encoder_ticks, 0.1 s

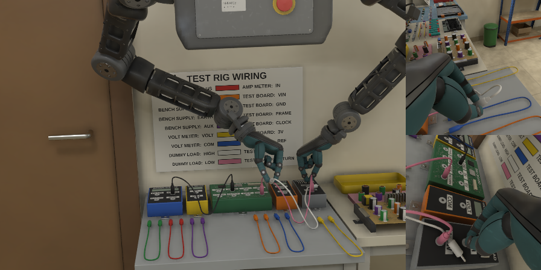R joints 57 56 -120 99 25 -4 27, 350 -212 71, 2 1 -100, 44 90 2, 0, tips 16 42 123, 16 53 125, 7 45 64, -10 42 58. L joints 54 22 -114 100 88 -30 -14, 163 -69 139, -50 0 -86, -1 100 1, 0, tips 15 -35 124, 16 -56 126, 6 -45 62, -10 -43 56. Torso joints 589. Base. Camera -1296 153 610, 97 -3 -23, -4 -100 -4
2702,2688,688,3171,2327,2004,2357,0,16,42,123,16,53,125,7,45,64,-10,42,58,2659,2300,754,3190,3053,1712,1884,0,15,-35,124,16,-56,126,6,-45,62,-10,-43,56,589,0,0,2048

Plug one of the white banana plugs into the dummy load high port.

2628,2732,789,3217,2307,1942,2382,6,15,30,124,15,64,125,6,42,71,-10,41,63,2659,2301,754,3190,3053,1712,1885,0,17,-46,121,17,-45,123,6,-45,62,-10,-43,56,589,0,0,2048
